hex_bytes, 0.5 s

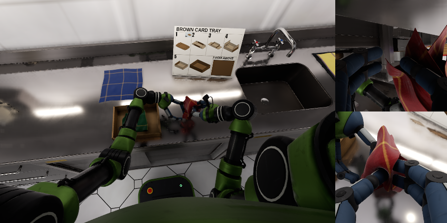R 142 631 375, -33 67 67, 82 -14 55, 1, tips 0 -11 145, 12 8 146, -12 6 146. L 74 718 373, 75 40 -53, 63 -16 76, 23, tips 0 21 145, 12 -20 147, -12 -20 147. Base. Camera 813, 0 88 48, 100 0 0

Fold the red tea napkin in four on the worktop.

800800800800800800FFF8008008008008008008008008007B07FD8A4800800800D08800800800800800800800800800800800800
